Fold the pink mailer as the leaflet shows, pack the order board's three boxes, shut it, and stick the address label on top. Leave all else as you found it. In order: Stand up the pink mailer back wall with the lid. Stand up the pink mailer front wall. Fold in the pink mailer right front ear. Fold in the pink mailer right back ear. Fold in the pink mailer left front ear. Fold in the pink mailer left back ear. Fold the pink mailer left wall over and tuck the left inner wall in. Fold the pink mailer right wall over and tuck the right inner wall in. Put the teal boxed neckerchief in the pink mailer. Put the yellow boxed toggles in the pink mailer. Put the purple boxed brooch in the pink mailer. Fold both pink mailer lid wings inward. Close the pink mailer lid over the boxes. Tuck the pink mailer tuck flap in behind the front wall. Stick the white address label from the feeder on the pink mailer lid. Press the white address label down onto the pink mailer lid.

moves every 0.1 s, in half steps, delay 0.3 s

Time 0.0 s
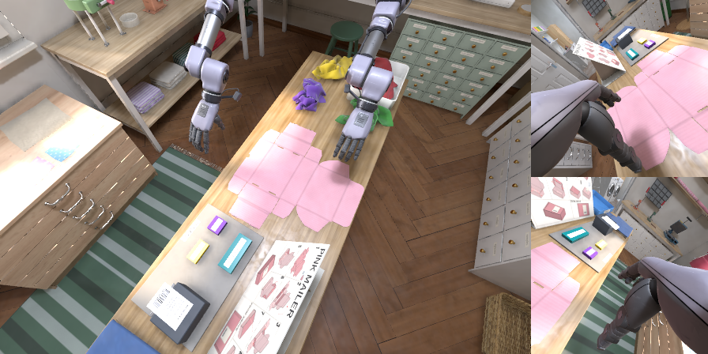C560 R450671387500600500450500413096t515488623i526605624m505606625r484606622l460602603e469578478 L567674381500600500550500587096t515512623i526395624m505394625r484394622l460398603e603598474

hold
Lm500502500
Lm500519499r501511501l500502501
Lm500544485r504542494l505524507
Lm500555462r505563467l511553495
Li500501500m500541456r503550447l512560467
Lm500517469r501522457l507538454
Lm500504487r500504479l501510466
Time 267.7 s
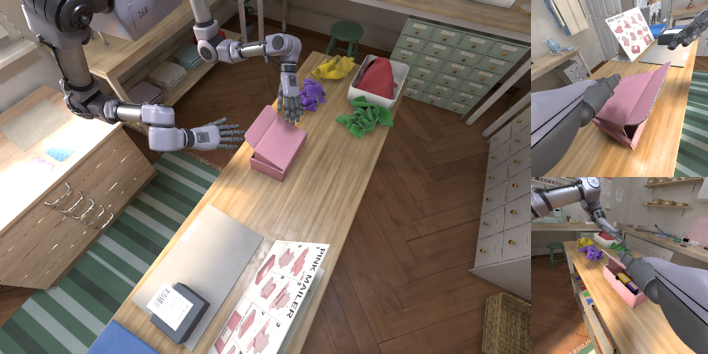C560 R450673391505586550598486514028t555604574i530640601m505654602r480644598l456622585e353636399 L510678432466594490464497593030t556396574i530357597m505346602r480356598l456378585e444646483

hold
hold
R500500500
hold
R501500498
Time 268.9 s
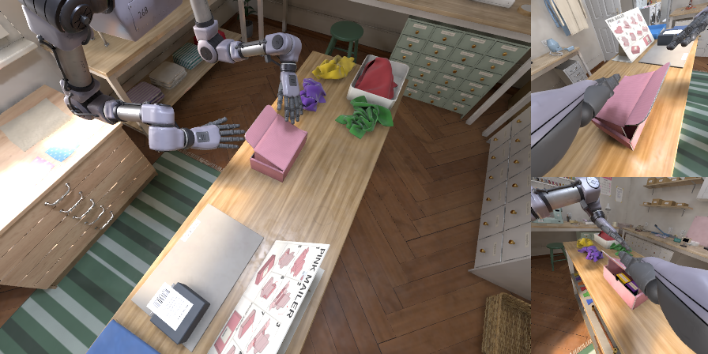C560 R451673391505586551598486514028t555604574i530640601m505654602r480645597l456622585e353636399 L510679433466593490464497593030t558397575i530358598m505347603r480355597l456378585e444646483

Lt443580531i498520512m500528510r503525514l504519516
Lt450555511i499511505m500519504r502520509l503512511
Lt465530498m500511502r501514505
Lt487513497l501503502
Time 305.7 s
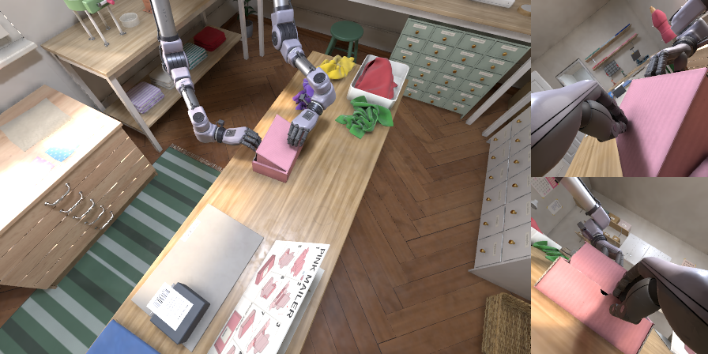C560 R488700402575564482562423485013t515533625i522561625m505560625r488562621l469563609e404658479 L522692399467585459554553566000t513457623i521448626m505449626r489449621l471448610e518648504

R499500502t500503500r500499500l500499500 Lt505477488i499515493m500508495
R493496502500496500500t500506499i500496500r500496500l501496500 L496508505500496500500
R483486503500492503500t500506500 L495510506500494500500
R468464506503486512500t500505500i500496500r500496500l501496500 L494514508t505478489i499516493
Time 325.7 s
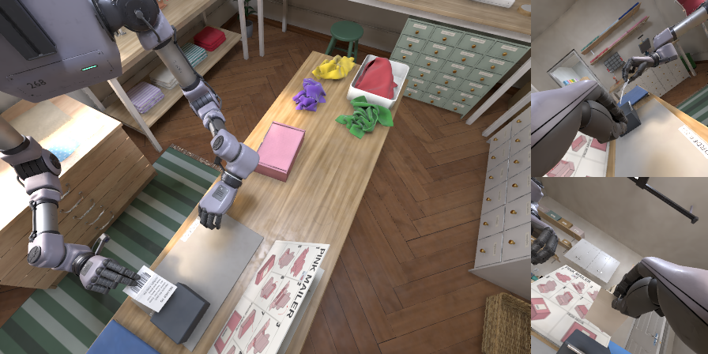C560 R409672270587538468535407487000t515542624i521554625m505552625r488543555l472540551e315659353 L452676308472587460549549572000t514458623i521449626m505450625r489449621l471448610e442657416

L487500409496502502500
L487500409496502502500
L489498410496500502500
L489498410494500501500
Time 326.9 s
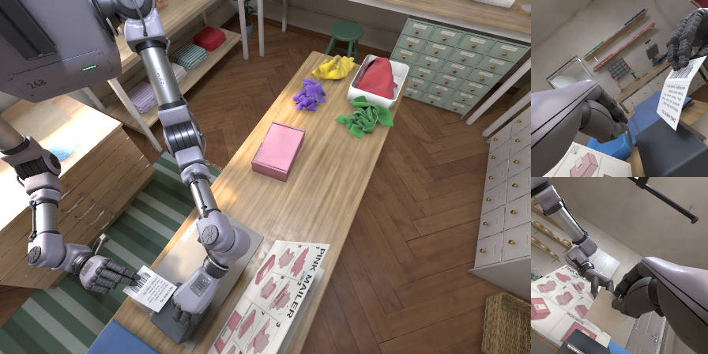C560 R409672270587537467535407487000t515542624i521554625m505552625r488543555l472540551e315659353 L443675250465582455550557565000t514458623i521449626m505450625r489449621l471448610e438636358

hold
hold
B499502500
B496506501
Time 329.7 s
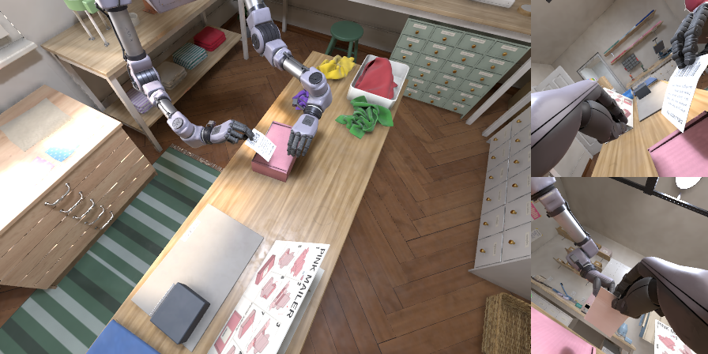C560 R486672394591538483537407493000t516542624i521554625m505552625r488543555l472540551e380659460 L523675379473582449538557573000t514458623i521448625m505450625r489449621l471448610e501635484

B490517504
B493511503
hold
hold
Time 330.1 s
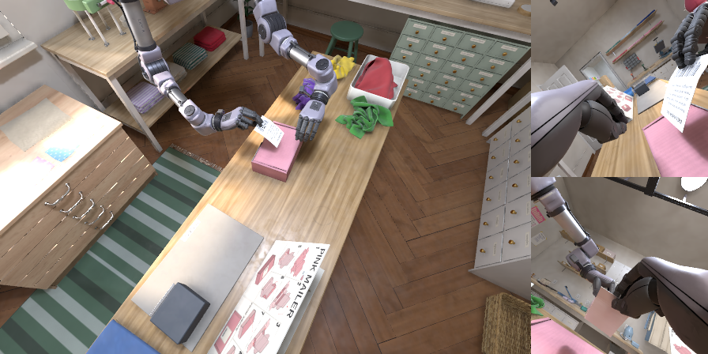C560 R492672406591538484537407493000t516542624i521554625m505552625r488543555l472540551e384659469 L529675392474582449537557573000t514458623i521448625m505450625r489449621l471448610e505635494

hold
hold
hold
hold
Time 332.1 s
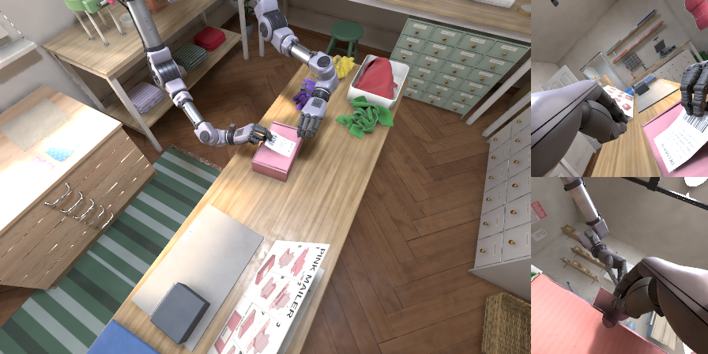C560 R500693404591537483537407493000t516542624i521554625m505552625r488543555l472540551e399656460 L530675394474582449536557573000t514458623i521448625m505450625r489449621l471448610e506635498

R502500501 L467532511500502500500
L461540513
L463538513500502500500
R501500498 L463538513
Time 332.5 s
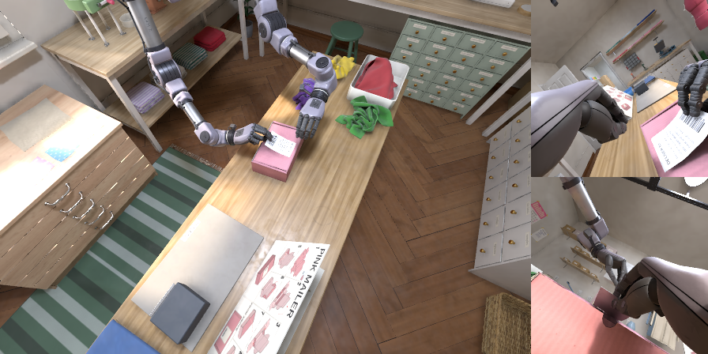C560 R500693404591537483537407493000t516542624i521554625m505552625r488543555l472540551e399656460 L528677395474582449537557573000t514458623i521448625m505450625r489449621l471448610e505636498

R501500498 L465540511500502500500
L478550506
R503500500 L493556502
L502542501
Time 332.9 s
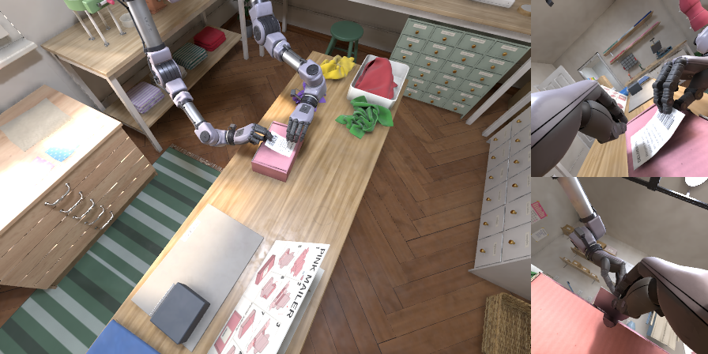C560 R500693404591538483537407493000t516542624i521554625m505552625r488543555l472540551e399656460 L520686397474582449538557573000t514458623i521448625m505450625r489449621l471448610e499640501

L502526501
L500518500
L500516500
Lt501490496i499508497m500504498
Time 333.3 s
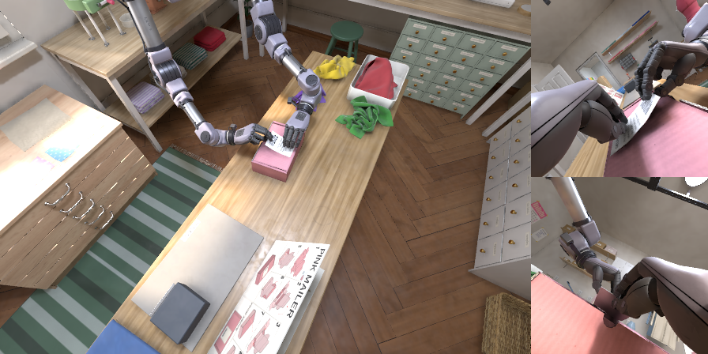C560 R501693404591537483537407493000t516542624i521554625m505552625r488543555l472540551e399656460 L518696398473582449538557573000t514458623i521448625m505450625r489449621l471448610e501639500

L499510502t501490496i499510497
Lt502481491i499515494m500508496
Lt503481491i498519493m500510496r500504500l501503500
Lt502486494i499516494m500509497
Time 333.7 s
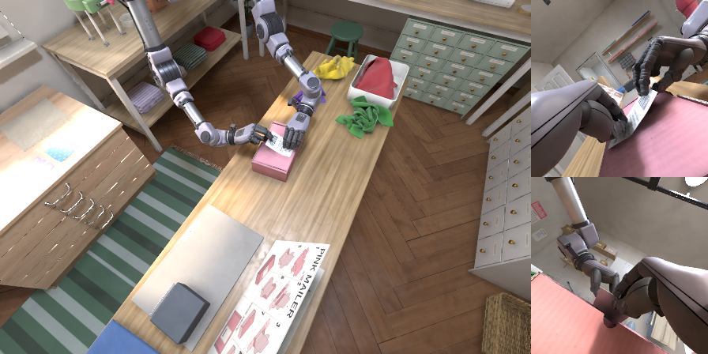C560 R501693404591538483537407493000t515542624i521554624m505552625r488543555l472540551e399656460 L518697398473582449538558572000t515454621i521447626m505449626r489449621l471448610e503637499

Lt502491497i499512496m500507498
R497500500 Lt502496499i499509496m500504498
Lt502498500i499507497m500503498
hold
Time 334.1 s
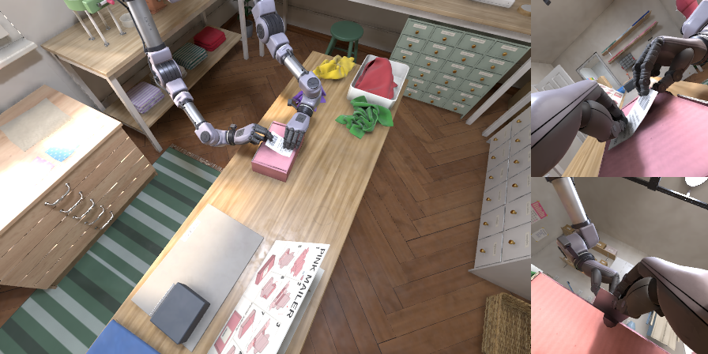C560 R501693404591538483537407493000t516542624i521554624m505552625r488543555l472540551e399656460 L518697398473582449538558572000t514454622i521449626m505451626r489452621l471451610e503637499

hold
Rt500506498i500497499m500497498
Rt500502500i500499500m500499500
Rt500499500i500501500m500501500
hold
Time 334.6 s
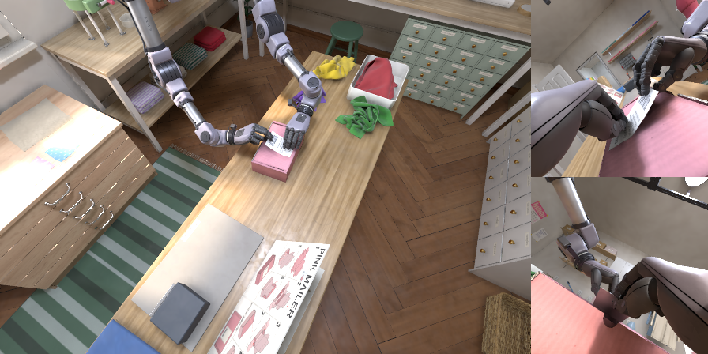C560 R501693404591537483537407493000t516542624i521554624m505552625r488543555l472540551e399656460 L518697398473582449538558572000t515454622i521447626m505449626r489453621l472451610e503637499

Rt500499500i500501500m500501500
R497500500t500499500i500502500m500501500
Rt500497500i500504500m500503500
Rt500491500i501507500m500508500r500499503l500499502
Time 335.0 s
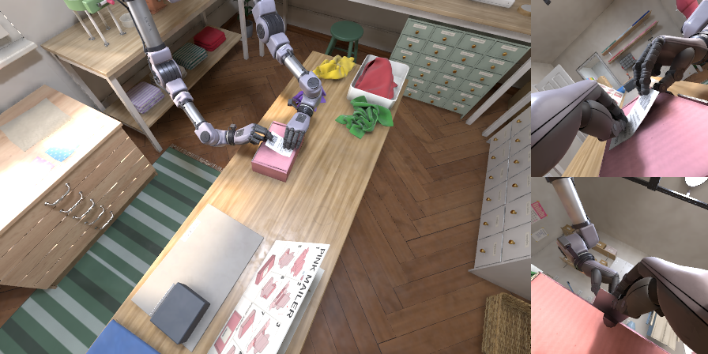C560 R501693404591538483537407493000t516541624i521555625m505553625r488543555l472540551e399656460 L518697398473582449538558572000t515454622i521447626m505449626r489453621l472451610e503637499

Rt500490499r500499505l500499504
Rt499491499r500499505l500499505
Rt499494499r500499505l500499505
Ri500500501m500501500r500499505l500499504
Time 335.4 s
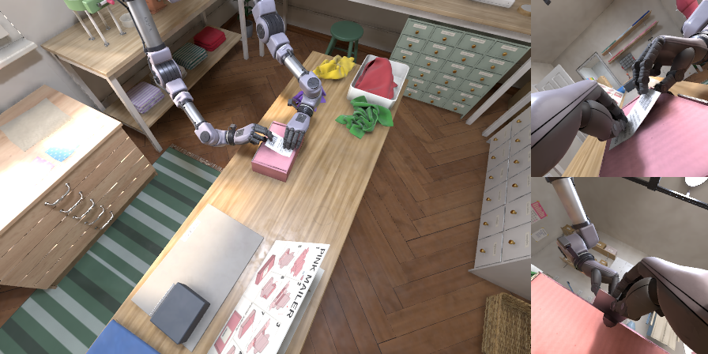C560 R500693404591537483537407493010t516535624i522560625m505559625r488543557l472540552e399656460 L518697398473582449538558572000t515454622i521447626m505449626r489453621l472451610e503637499

Rt499499500r500499504l500499503
Rt499500500r500499503l500499502
Rt499501501
Rt499502501r500499501
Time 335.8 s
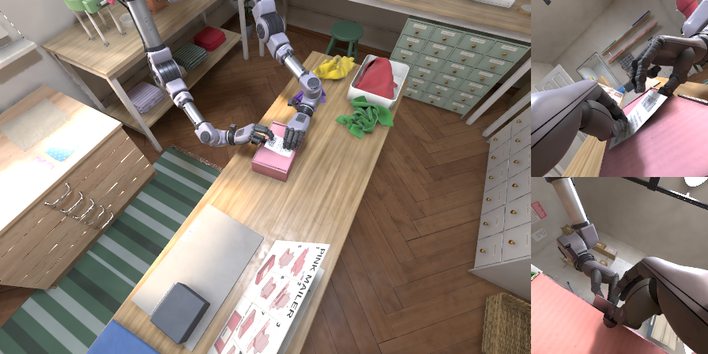C560 R501693404591537483537407493020t516528623i522563625m505562625r489541563l473538557e399656460 L518697398473582449538558572000t515454622i521447626m505449626r489453621l472451610e503637499

hold
Rt499502501
R497500500
R486500505t499501500
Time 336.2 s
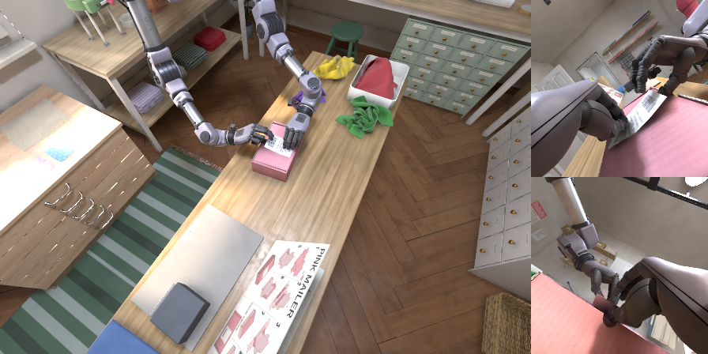C560 R500693404591538483537407493019t515529624i522562626m505562625r489540566l473537559e399656460 L518697398473582449538558572000t515453622i521447626m505449626r489453621l472451610e503637499

R471498513t499501500
R450496521t500501499
R441496526
R461498519t501500500
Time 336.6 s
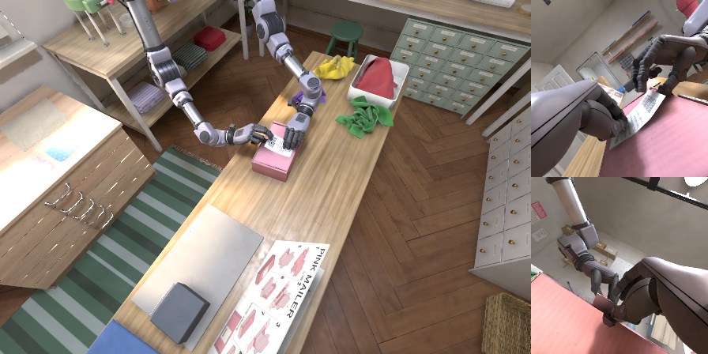C560 R499693404591537483537407493017t514530625i522562626m505562625r489540566l473537559e398657460 L518697398473582449538558572000t515453622i521447626m505449626r489453621l472451610e503637499

R485498507t501500500
hold
hold
R510496500501494518500t500502500i500497500m500499500
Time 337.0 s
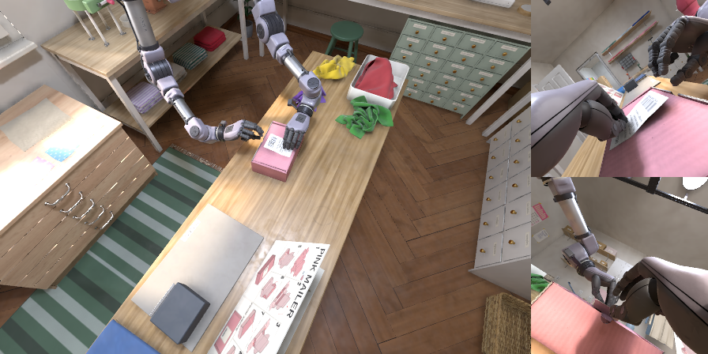C560 R489693409591538483537408493016t514531624i522562626m505562625r489540566l473537559e388658467 L518697398473582449538558572000t515453622i521447626m505449626r489453621l472451610e503637499

R518490496502490534500t500505500i499494500m500495500
R519484491502490541500t500505500
R516486492503490544500t500505500i499494500m500495500
R519484491504490545500t500505500i499494500m500495500
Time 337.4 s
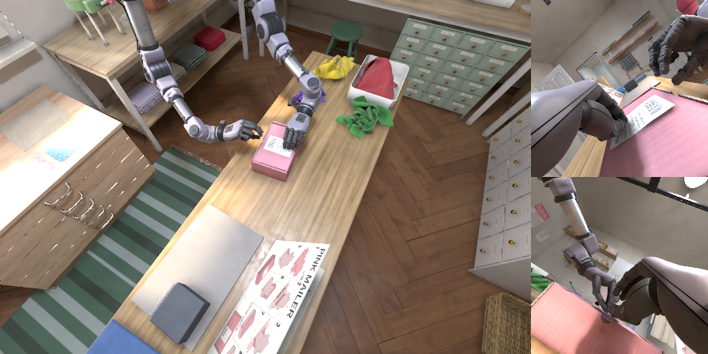C560 R490692409589542485542409493016t515532624i522562626m505562625r489540566l473537559e388659467 L518697398473582449538558572000t515453622i521447626m505449626r489453621l472451610e503637499

R521486491503490544500t500505500i499494499m500495500
R520488493503490544500t500505500m500495500
R519490491503490544500t500503499i500497499m500499499
R519490491503490544500t501507498i500495499m500497499r500500498l500500499
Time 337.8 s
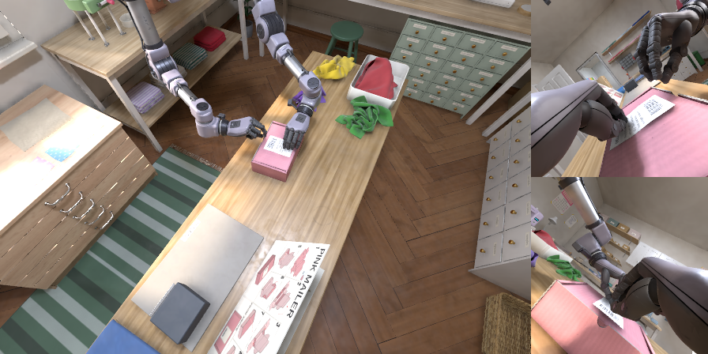C560 R494690407573568493568427496003t515538625i521555626m505556625r489540566l473537559e394659472 L518697398473582449538558572000t515453622i521447626m505449626r489453621l472451610e503637499

R524492490504490542500t501506498i500496499m500498499r500500497l500500497
R541512485503494527500t501504499m500499500r500500497
R553534479500498510500r500500497l500500497
R540538482l500501498
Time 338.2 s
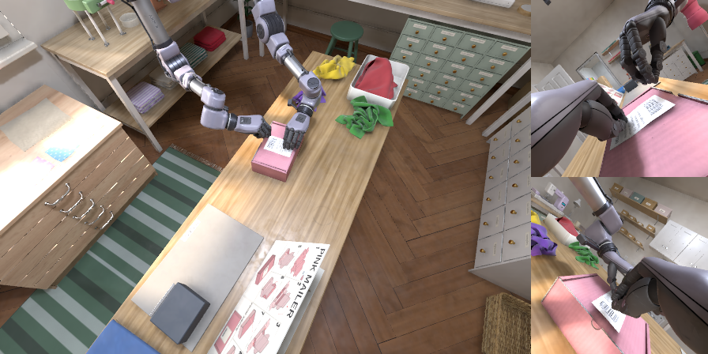C560 R497688405548588499588452501000t515541624i521552626m505552625r489540566l473537559e409657470 L518697398473582449538558572000t515453622i521447626m505449626r489453621l472451610e503637499

R519532491r500501498
R507530498
R504526498
R503518500t500506498m500499499
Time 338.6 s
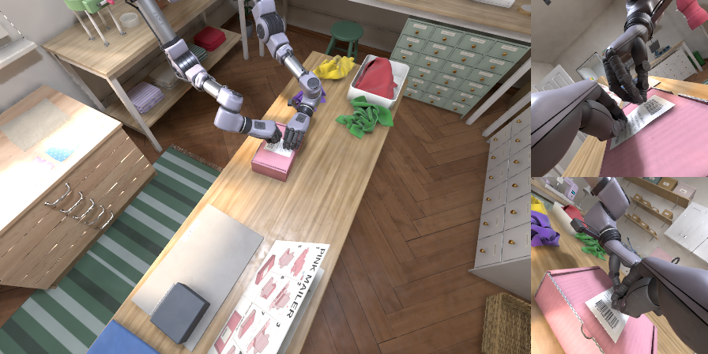C560 R506693402537593502593463503000t515541624i521551626m505551625r489540562l473538555e420652463 L518697397473582449538558572000t515453622i521447626m505449626r489453621l472451610e503637499

R500514503t500509496i499493497m500497498r500501499l500501499
Rt500508497i499493498r500501497l500501498
hold
R499508504t500506497i499493497m500498499r500501497l500501498
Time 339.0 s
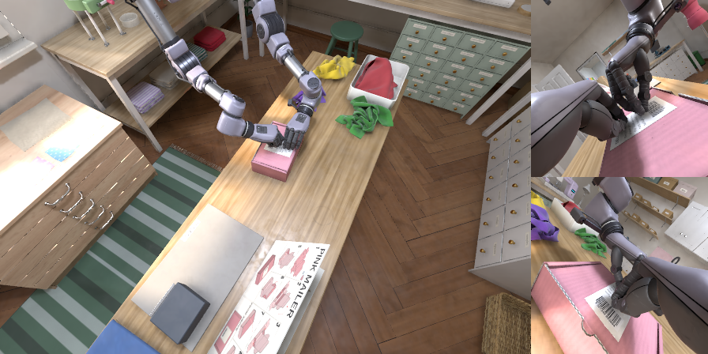C560 R507697401538593501593462503000t516543624i521553626m505551624r489541561l473538555e421651462 L518697397473582449538558572000t515453622i521447626m505449626r489453621l472451610e503636499

R492500507r500501498l500501498
R483490510i500494497
R473488513t500501499i500498499m500501500
R471494513m500501501r500499501l500499501
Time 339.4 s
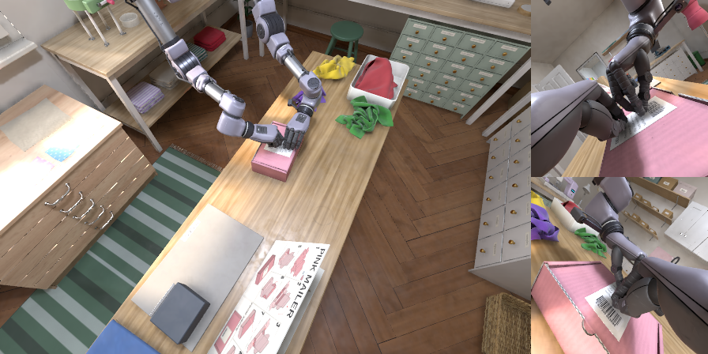C560 R507697401538593501592462503000t515544623i521552626m505550624r488542558l472539553e421651462 L518697397473582449538558572000t515453622i521447626m505449626r489453621l472451610e503636499

R477506511r500499502l500499502
R489514505r500499503l500499502
R496516502l500499502
R496516502r500499502
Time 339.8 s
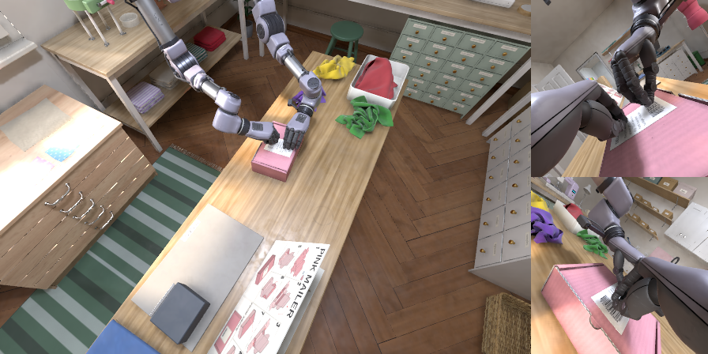C560 R503695403538593501593462503000t514542623i521552625m505551624r488543557l472540551e417653465 L518697397473582449538558572000t515453622i521447626m505449626r489453621l472451610e503637499

Rt500503499i500497499m500499499l500500501
Rt501506498i500494498m500496498r500500499l500501500
Rm500496498r500501498l500501498
R500510503i500494498r500501497
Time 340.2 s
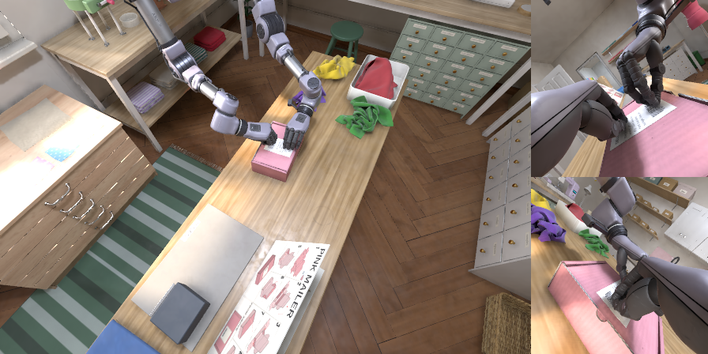C560 R501697404538593501593462503000t515543622i521553626m505551625r488541560l473538554e416654466 L518697397473582449538558572000t515453622i521447626m505449626r489453621l472451610e503637499

Rl500501498
R499502504i500495498r500501498l500501498 L498502503
R490470503t500504498 L498472503
R482438501t500501500i500497499m500499500r500501498 L498442503i499507497m500502498r500496500l499497500
R486448499t500499500i500499500m500501500r500500501l500499501 L497452500t501495498i499507497m500502498
Rr500499503l500499502 L498478499t501494498
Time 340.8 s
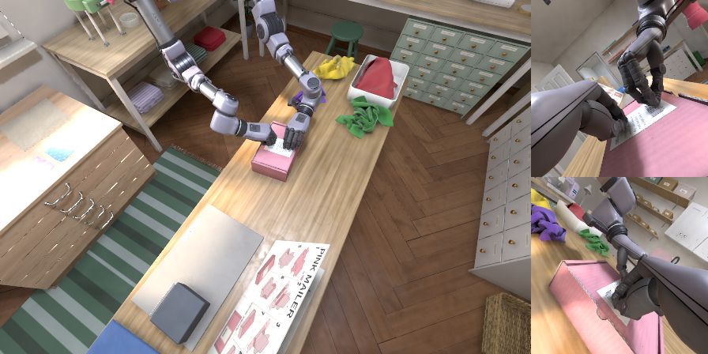C560 R501697404538593501593462503000t515544622i521553626m505550624r488542557l472540552e415654466 L518697397473582449538558572000t515454622i521447626m505450626r489453621l472451610e503637499

Rl500499503 Lt501493498i499508497
Rr500499503 Lt502492498i499509497m500504499
Rt500501500i500498499m500499500 L500502500t502492497i499510496m500504498
Rt500502500 Lt501500500i499506498m500502499
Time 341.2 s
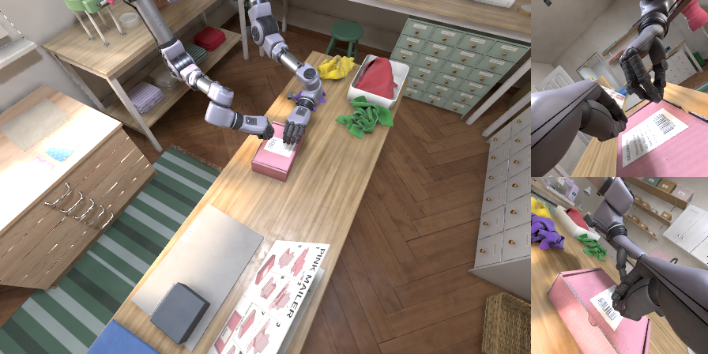C560 R498688404537593501593462503000t515542623i521553626m505551624r488543557l472540552e414655467 L518689398473582449538557573000t515455622i521447626m505450625r489449621l471449610e498641502

R501500498l500499501 Lt501502500i500504498m500501499
Li500504499
Lt500501500
hold
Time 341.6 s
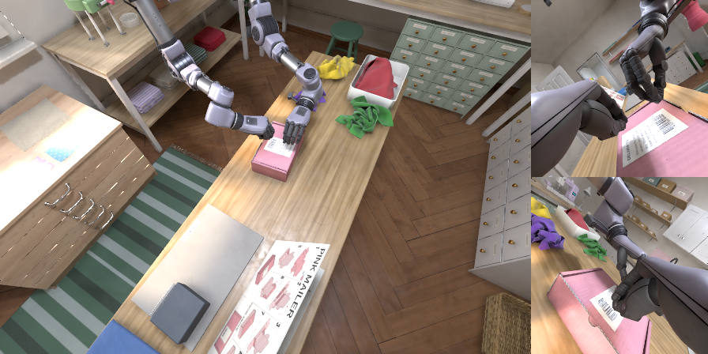C560 R498688404538593502593462503000t515542623i521552626m505551624r488542560l473539554e414654467 L518689398473582449538557573000t515454623i521447626m505449626r489449621l471448610e498641502

hold
R482488494t500499500i500501500m500502500r500499501 L503482517t500503500i500500499m500498500r500498501l499497500
R464474488t500488502i501511502m500512502r500499503l500500502 L507464535t500514502i501489501m500489501r499491501l498491501
R454468489t500475501i502522501m500520501r500499505l500499504 L508460543t500525502i502477501m500480501r498480501l496481501
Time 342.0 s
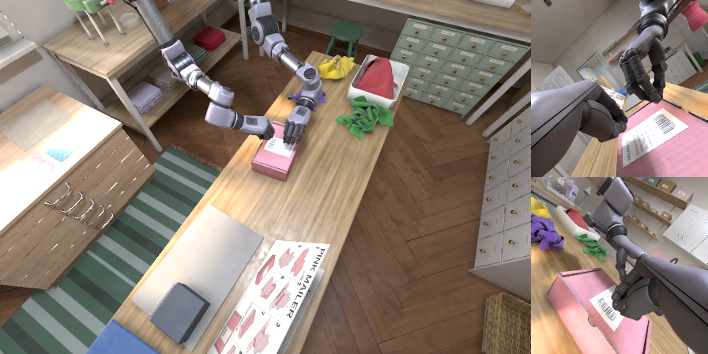C560 R498688404538593502593462503000t515542623i521552626m505551624r488542560l473538555e414654467 L518689398473582449538557573000t515456623i521447626m505450625r489449621l471448610e498641502

R457468488t500474500i502521500m500521500r500499505l500499504 L509460541t500527501i503472501m500478500r498478500l496479500
R458468487m500517499 L509458541i502483499m500486499
R456468485t500492500i501509499m500510500 L509458541t500508499m500489499r499491499l498492499
R455468487 L509458541r499494499l499494499
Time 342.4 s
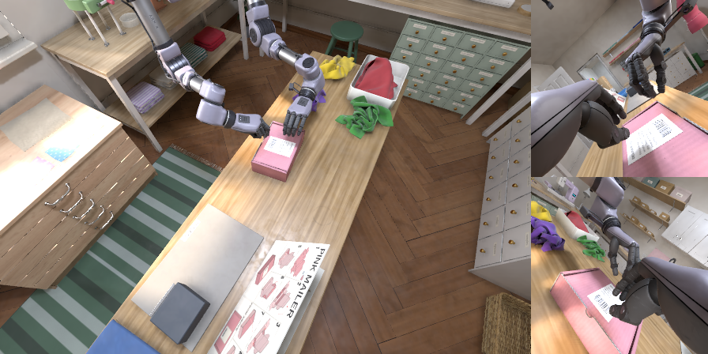C560 R491683401537593501593463503026t515526625i522568627m505566626r489540564l473538558e409656465 L519682405474582449538557573026t515474625i522432627m505435626r488435623l468434611e495646507

R457468488t501500500i500503499 L509460541500502500500
R457468488t501501500 L509458541i500501499r500498500
R456468485 L509458541
R456468485 L509460541
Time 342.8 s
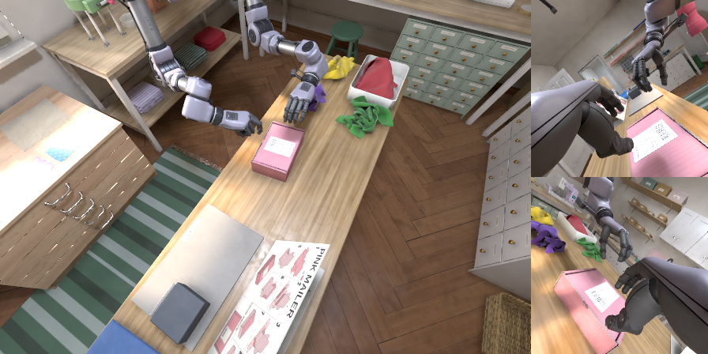C560 R482676399538593501593462503051t514513624i523580626m505579625r489540566l473537559e400657462 L522672414474582449538557573051t515486624i523420626m505421625r486421621l465421610e494650515

R459470488 L509462539
R478482493 L505478524
R492494497
L501498498
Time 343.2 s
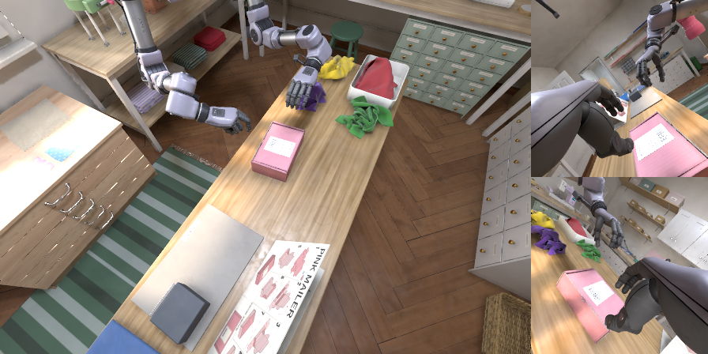C560 R472669396537593501593462503050t515514624i523580625m505579625r489540566l473537559e389656456 L524663423474582449539557572051t515486624i523421625m505420625r486420622l465420609e495652522

hold
hold
hold
hold
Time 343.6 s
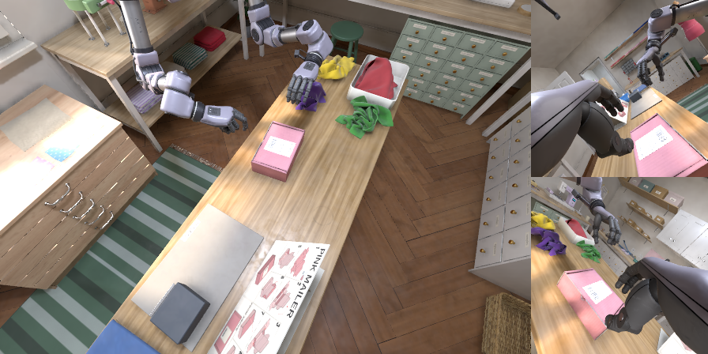C560 R470667395538593502593462503050t515514624i523580625m505579625r489540566l473537559e385655454 L524661425473582449539557572051t515486624i523421625m505420625r486420622l465420609e496653524

L498502499
hold
L499500502
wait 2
R532518504
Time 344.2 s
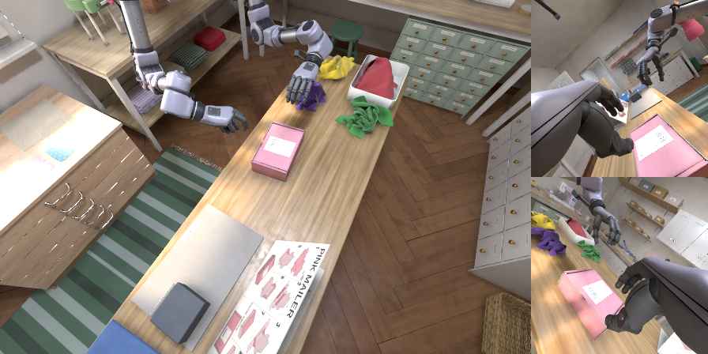C560 R470667395538593502593462503050t515514624i523580625m505579625r489540566l473537559e385655454 L524661425473582449539557572051t515486624i523421625m505420625r486420622l465420609e496653524

R564536504
R583544509
R578542505
R574542504
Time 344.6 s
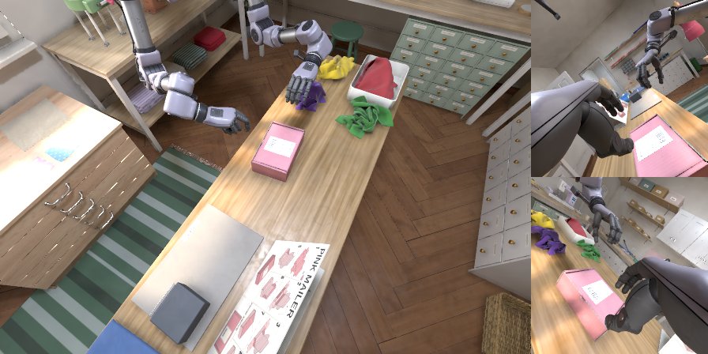C560 R474670395538593502593462503050t515514624i523580625m505579625r489540566l473537559e388655455 L523661425473582449538557572051t515486624i523421625m505420625r486420622l465420609e496653524

R577544507
R579542508
R572542506
R550548502
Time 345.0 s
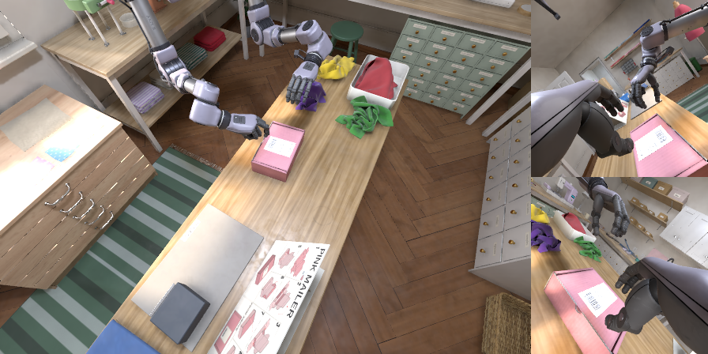C560 R491679396538593502593462503050t515514624i523580625m505579625r489540566l473537559e407655459 L524661425473582449539557572051t515486624i523421625m505420625r486420622l465420609e496653524

R526550502
R509538501
R502524501
R498516499
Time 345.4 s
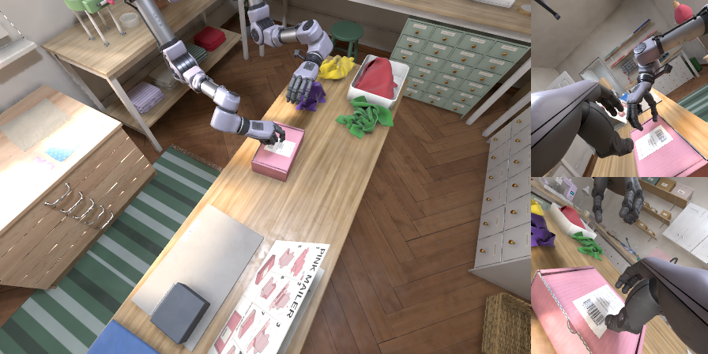C560 R504689397537593502593463504050t515514624i523580625m505579625r489540566l473537559e419651460 L524661425473582449539557572051t515486624i523421625m505420625r486420622l465420609e496653524

R498516499
hold
R500510503t498499501
hold
